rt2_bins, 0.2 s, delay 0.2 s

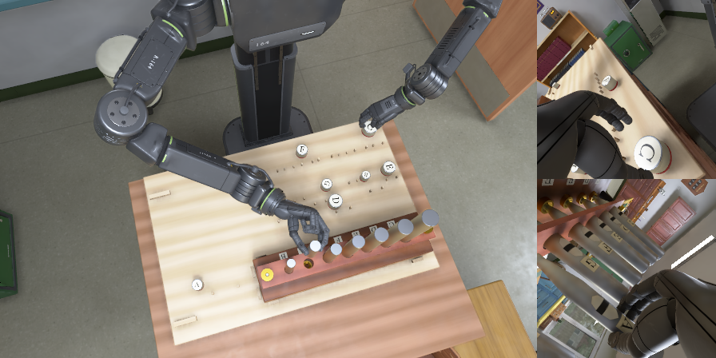R 637 -92 271, 100 2 -5, -2 100 4, 17, tips 13 23 104, 20 52 106, 5 53 105, -8 35 48, -18 34 44. L 305 221 80, 0 0 -100, 0 100 0, 56, tips 13 -5 104, 20 -73 106, 5 -73 105, -8 -34 55, -18 -33 49. Base. Camera 753 -219 1133, -32 8 -94, 27 96 -1

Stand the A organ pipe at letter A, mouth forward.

0 128 128 128 128 128 128 246 128 128 128 128 128 128 128 128 128 128 128 128 128 128 128 128 128 128 128 128 128 79 128 128 128 128 128 128 128 128 128 128 128 128 128 128 128 128 128 128
